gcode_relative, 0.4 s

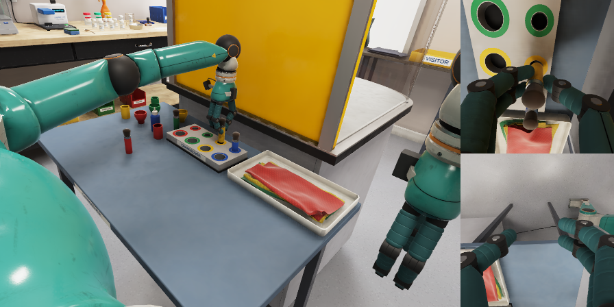R 424 -308 190, -1 0 -100, -100 2 1, 49, tips 0 -34 145, 12 33 147, -12 33 147. L 683 260 81, -3 -1 -100, 100 0 -3, 10, tips 0 14 145, 12 -11 146, -12 -15 147. Base. Camera 79 -309 470, 65 57 -50, 68 -73 7

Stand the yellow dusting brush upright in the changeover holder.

T1 G91 G1 X0.0 Y0.0 Z0.0 A0.0 B0.0 C0.0 S49.9
T2 G91 G1 X0.1 Y-0.2 Z-8.7 A0.0 B0.0 C0.0 S0.0
